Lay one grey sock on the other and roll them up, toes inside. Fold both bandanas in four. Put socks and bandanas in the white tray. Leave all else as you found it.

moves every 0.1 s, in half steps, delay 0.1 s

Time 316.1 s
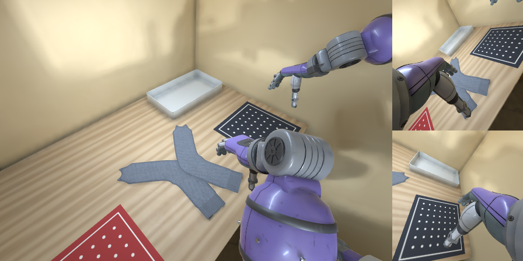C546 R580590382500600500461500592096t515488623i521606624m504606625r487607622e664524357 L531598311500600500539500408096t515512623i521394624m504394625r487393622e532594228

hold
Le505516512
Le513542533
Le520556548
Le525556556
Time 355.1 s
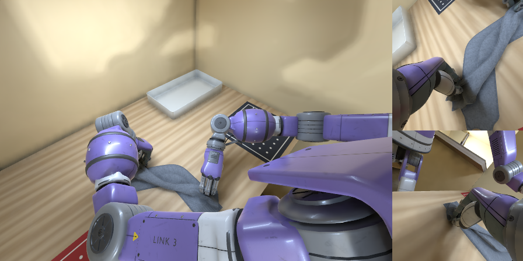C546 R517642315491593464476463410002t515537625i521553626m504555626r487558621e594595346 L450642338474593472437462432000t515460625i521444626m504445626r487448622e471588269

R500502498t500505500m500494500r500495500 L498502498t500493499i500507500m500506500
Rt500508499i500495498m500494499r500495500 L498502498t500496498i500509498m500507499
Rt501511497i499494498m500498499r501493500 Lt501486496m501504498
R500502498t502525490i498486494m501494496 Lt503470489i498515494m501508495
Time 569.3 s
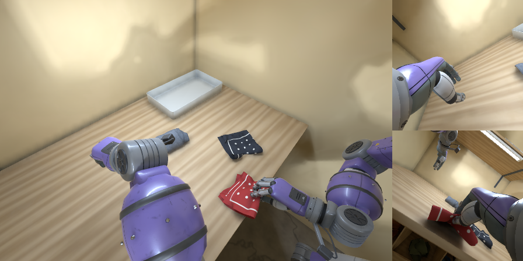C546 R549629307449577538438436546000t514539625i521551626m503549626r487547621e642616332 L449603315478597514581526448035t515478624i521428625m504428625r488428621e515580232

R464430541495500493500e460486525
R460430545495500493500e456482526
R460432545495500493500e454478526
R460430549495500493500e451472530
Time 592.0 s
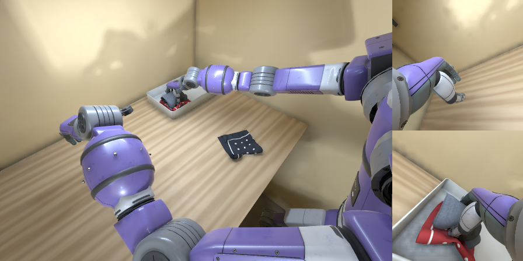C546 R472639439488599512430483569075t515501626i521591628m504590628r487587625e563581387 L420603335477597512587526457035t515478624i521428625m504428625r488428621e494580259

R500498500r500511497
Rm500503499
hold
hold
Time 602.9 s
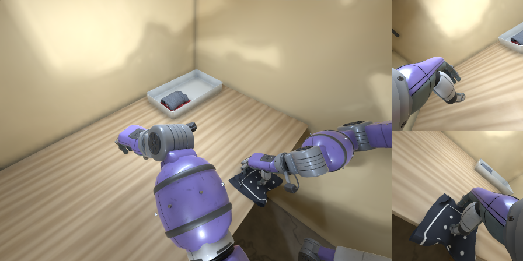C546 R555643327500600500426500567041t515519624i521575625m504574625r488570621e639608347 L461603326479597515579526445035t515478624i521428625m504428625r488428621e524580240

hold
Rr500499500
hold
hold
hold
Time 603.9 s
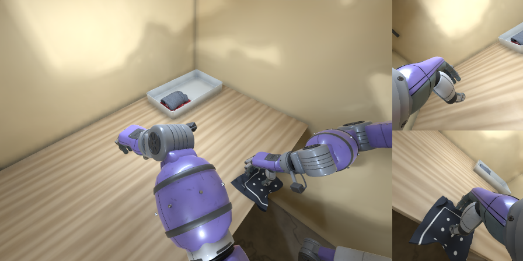C546 R557637326500600500426500567043t515517624i521575625m504575625r488573621e638607348 L461603326479597515579526445035t515478624i521428625m504428625r488428621e524580240

R517468485511498511500t500497500m500504500r500507500
R530478477520498522500t500498500
R537488469524498526500t500499500e537510495
R537492467524498526500t500499500e535510493
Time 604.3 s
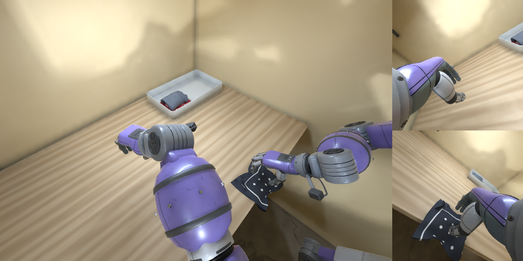C546 R561632322489599510426485566049t515515624i521579625m504579625r488579621e641608348 L461603326479597515579526445035t515478624i521428625m504428625r488428621e524580240

R537494467526498528500t500499500e537512489
R537498469526498528500t500500501
R535504471524498528500
R533510473524496528500
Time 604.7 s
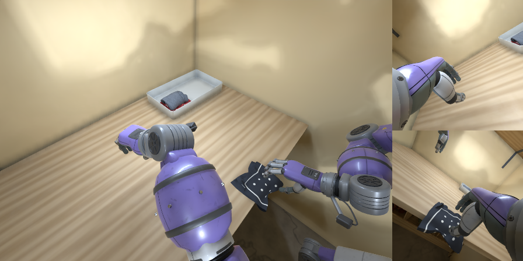C546 R569631315465589529432455558050t515514624i521579625m504579625r488580621e651611344 L461603326479597515579526445035t515478624i521428625m504428625r488428621e524580240

R528520476524498526500
R524526480522498524500e523506488
R513516489513498515500
R504506496
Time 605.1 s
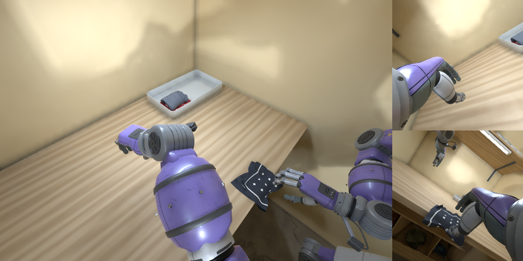C546 R574634312450577540441436549050t515515625i521579625m504579625r488580621e657612342 L461603326479597515579526445035t515478624i521428625m504428625r488428621e524580240

hold
hold
R498522502t500497500i500503500m500503500r500503500
R497548506t500495500i500505500m500505500r500505500
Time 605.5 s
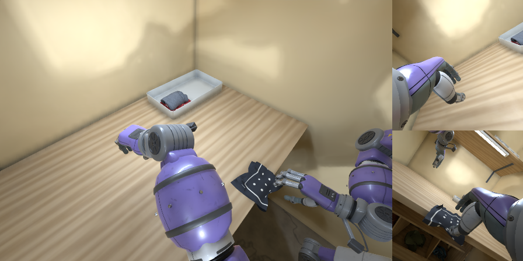C546 R573636312450577540441436549051t515514625i521580625m504580625r488580621e657613342 L461603326479597515579526445035t515478624i521428625m504428625r488428621e524580240

R495560508
R493554509e496502498
R487538515i500501500
R480520520
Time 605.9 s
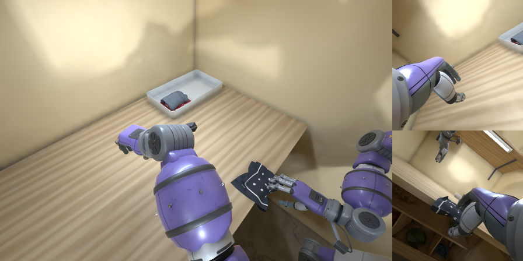C546 R572647314450577541441436549059t515510625i521584625m504584625r488584621e657613341 L461603326479597515579526445035t515478624i521428625m504428625r488428621e524580240

R476506522
R476502524
R476500524
R476500522t500503500i500497500m500497500r500497500
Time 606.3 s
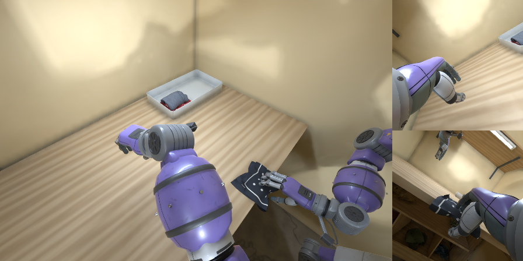C546 R566648319450577540441436549060t515510625i521584625m504584625r488584621e655612343 L461603326479597515579526445035t515478624i521428625m504428625r488428621e524580240

R483498515t500505500i500495500m500495500r500495500
R491496507i500495500r500495500e491496507
R500496502t500504500i500495500m500496500r500495500
R502496498t500504500i500495500m500496500r500495500
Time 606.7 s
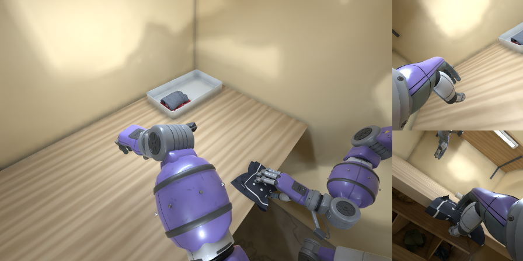C546 R564648321450577540441436549049t515514625i521578625m504579625r488579621e653611344 L461603326479597515579526445035t515478624i521428625m504428625r488428621e524580240

R504496496t500504500i500495500m500496500r500495500
R502496496t500504500i500495500m500496500r500495500
R502496498t500504499i500496500m500496500r500495500
R502494498t500505499i500496500m500496500r500495500
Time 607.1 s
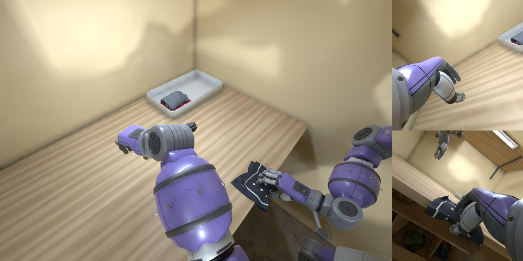C546 R565647321451577540441436549038t515519624i521572625m504574625r488572621e653611344 L461603326479597515579526445035t515478624i521428625m504428625r488428621e524580240

R504494498t500504500i500496500m500496500r500496500
R504496496502500500500t500503500i500496500m500496500r500496500
R504496496t500503500i500496500m500496500r500496500
R502496498t500504500i500496500m500496500r500496500
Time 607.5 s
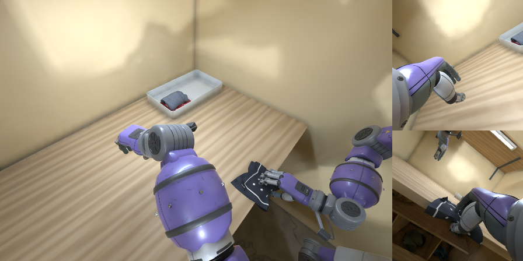C546 R565646320450577541441436548029t515524624i521567625m504569625r488567621e654611344 L461603326479597515579526445035t515478624i521428625m504428625r488428621e524580240

R502494498i500496500m500496500r500496500
R502494496t500503500i500496500m500496500r500496500
R504496496t500504500i500495500m500496500r500496500
R504496498i500495500m500496500r500496500
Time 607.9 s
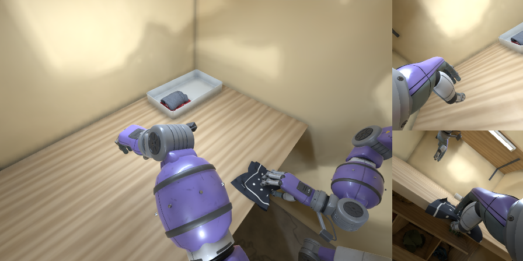C546 R566645319450577541441436548020t515528624i521562625m504563625r488562621e654611344 L461603326479597515579526445035t515478624i521428625m504428625r488428621e524580240

R504496498t500504500i500495500m500496500r500496500
R502496498t500504500i500495500m500496500r500495500
R502496496t500504500i500495500m500496500r500495500
R502494496t500504500i500495500m500496500r500495500
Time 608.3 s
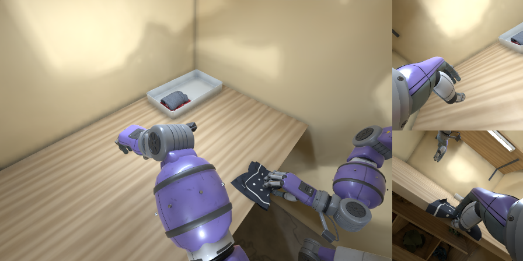C546 R567644319450577541441436548009t515533624i521555626m504558625r488556621e655611344 L461603326479597515579526445035t515478624i521428625m504428625r488428621e524580240

R504494496t500504500i500495500m500496500r500495500
R504496498t500504500i500494499m500496500r500495500
Rt500504500i500494498m500496500r500495500
Rt500505500m500495500r500496500
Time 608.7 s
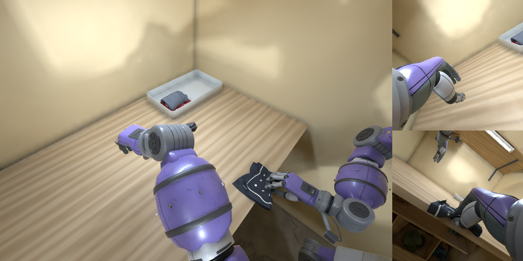C546 R567643318450577541441436548002t515536625i521550625m504554625r487550622e655611344 L461603326479597515579526445035t515478624i521428625m504428625r488428621e524580240

Rt500506500i500496499m500495500
Rt500503499m500495500
Rt500507498i499497499m500498499
Rt500513496i499494498m500497498
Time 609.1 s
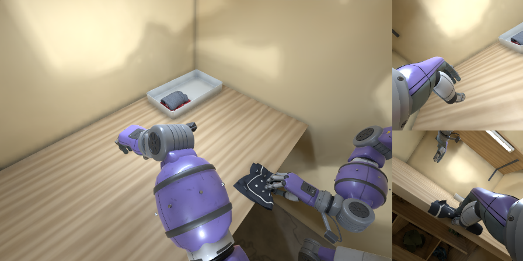C546 R567643318450577541441436548000t515535626i521550625m504550626r487547622e655611344 L461603326479597515579526445035t515478624i521428625m504428625r488428621e524580240

Rt501518495i499493497m500496498
Ri499492497
Rm501495498
Rt501517494
hold
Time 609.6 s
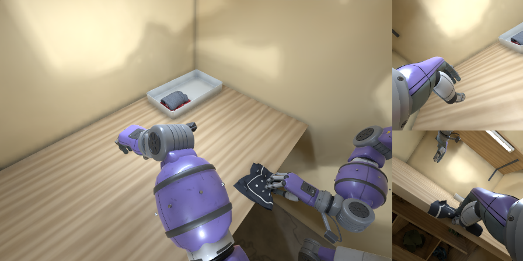C546 R567643318450577541441436548000t515536626i521551626m504551626r487547622e655611344 L461603326479597515579526445035t515478624i521428625m504428625r488428621e524580240

hold
R494478503
R489456511e488490517
R484444517e484486523
R480442518e484486521
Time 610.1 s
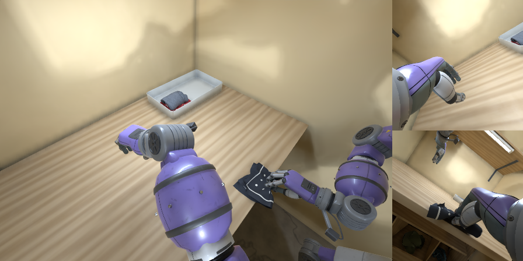C546 R566638319450577541441436548000t515536626i521551626m504551626r487547622e654610345 L461603326479597515579526445035t515478624i521428625m504428625r488428621e524580240

R476438522498500498500e482484520
R473436530496500496500e478480524
R469438535495500493500e473476528
R462438541493500491500e467472529
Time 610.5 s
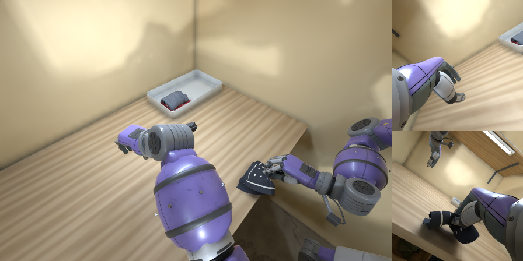C546 R560623326452579539439438550000t515536626i521551626m504551626r487547622e648605352 L461603326479597515579526445035t515478624i521428625m504428625r488428621e524580240

R460436543493500491500e465470529
R462438543493500493500e465468527
R462440549493500493500e467464529
R465444553493500491500e473462530
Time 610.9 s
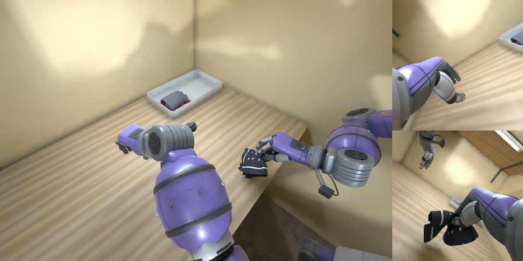C546 R552610335457584535435445553000t515536626i521551626m504551626r487547622e641598358 L461603326479597515579526445035t515478624i521428625m504428625r488428621e524580240

R466450563493504491500e479460528
R469458576495508493500e488462527
R474470588494510495500e500464526
R477480596496512498500
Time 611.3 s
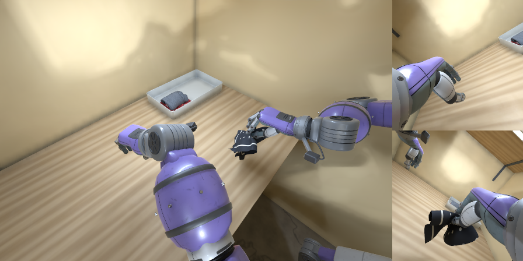C546 R545600350464588532434452558000t515536626i521551626m504551626r488547622e638590364 L461603326479597515579526445035t515478624i521428625m504428625r488428621e524580240

R481486599496512498500
R483488599496512496500
R483490599496514496500
R483490601496514498500e495472514
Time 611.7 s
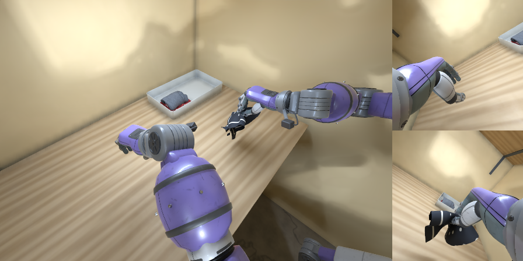C546 R541597372470590532439456566000t515536625i521551626m504551626r487547622e638584368 L461603326479597515579526445035t515478624i521428625m504428625r488428621e524580240

R483490599496512498500
R483488601496512498500
R483490599496512496500
R483490597496512496500
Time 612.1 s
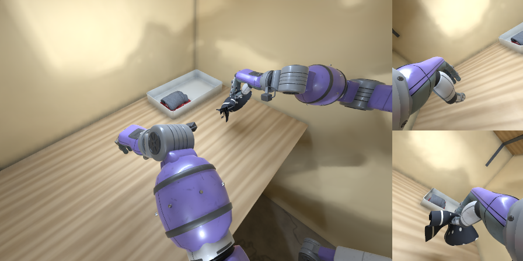C546 R537594394475592531444460573000t515536625i521551626m504551626r487547622e635579370 L461603326479597515579526445035t515478624i521428625m504428625r488428621e524580240

R484492587498512498500
R488494571498510498500
R492496541
R497498512
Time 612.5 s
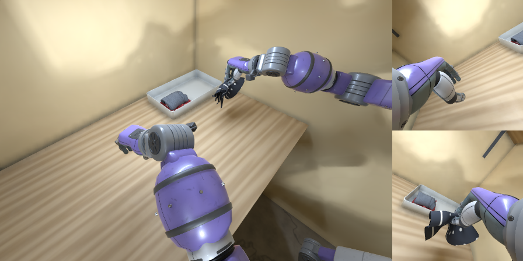C546 R534593412480593531449464578000t515536625i521551626m504551626r487547622e630575370 L461603326479597515579526445035t515478624i521428625m504428625r488428621e524580240

hold
hold
hold
hold
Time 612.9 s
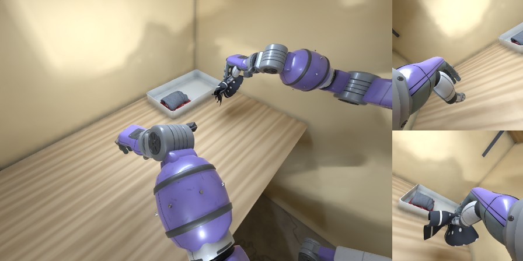C546 R534593412480593531449463578000t515536625i521551626m504551626r487547622e630575370 L461603326479597515579526445035t515478624i521428625m504428625r488428621e524580240

hold
hold
hold
hold
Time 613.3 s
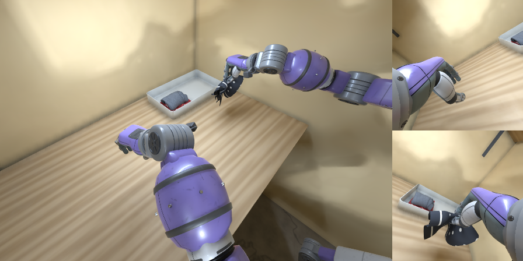C546 R534593412480593531449463578000t515536625i521551626m504551626r487547622e630575370 L461603326479597515579526445035t515478624i521428625m504428625r488428621e524580240

hold
hold
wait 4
B507499504
B519498511
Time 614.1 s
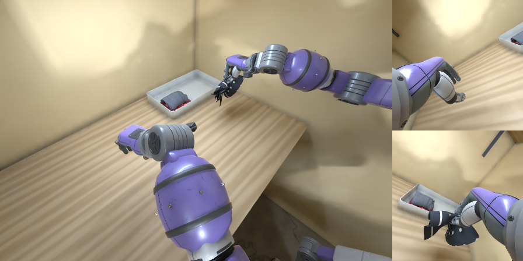C546 R534593412480593531449463578000t515536625i521551626m504551626r487547622e628575370 L461603326479597515580526445035t515478624i521428625m504428625r488428621e523580240

B534496518
B546495524
B554494530
B558494532
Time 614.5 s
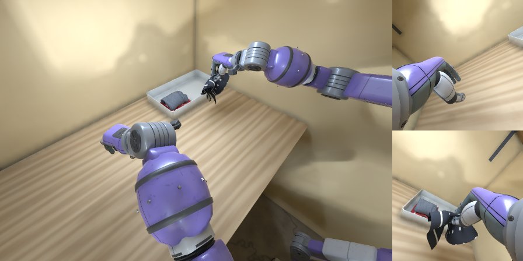C546 R513593417478593530445463575000t515536625i521551626m504551626r487547622e607575382 L445603327478597514583526450035t515478624i521428625m504428625r488428621e511580245

B558494532
B553495529
B546496526
B533497519
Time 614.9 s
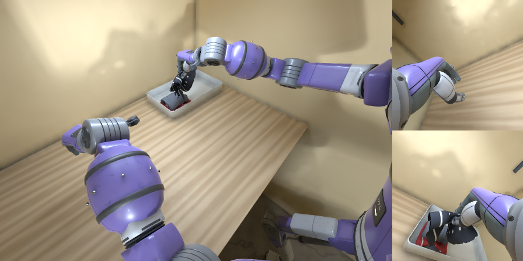C546 R479593422476593527438463569000t515536625i521551626m504551626r487547622e577575396 L420603325477597511587526458035t515478624i521428625m504428625r488428621e494580250

B519498511
hold
hold
hold
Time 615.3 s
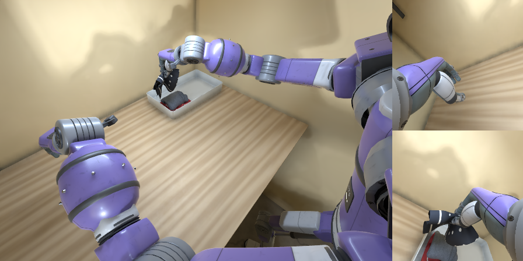C546 R469593422475593527436463567000t515536625i521551626m504551626r487547622e571575398 L413603324477597511588526461035t515478624i521428625m504428625r488428621e491580251

hold
hold
hold
hold
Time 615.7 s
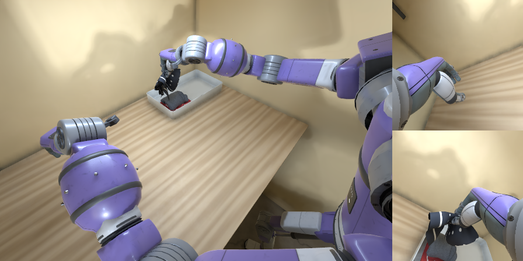C546 R469593422475593527436463567000t515536625i521551626m504551626r487547622e571575398 L413603324476597511588526461035t515478624i521428625m504428625r488428621e491580251

hold
hold
hold
hold
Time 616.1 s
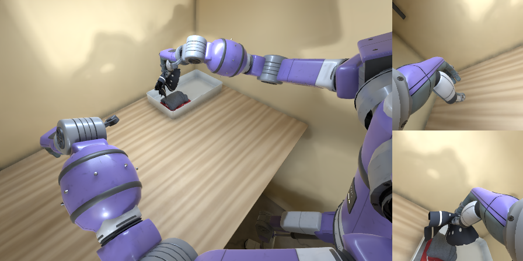C546 R469593422475593527436463567000t515536625i521551626m504551626r487547622e571575398 L413603324476597511588526461035t515478624i521428625m504428625r488428621e491580251

hold
hold
hold
hold
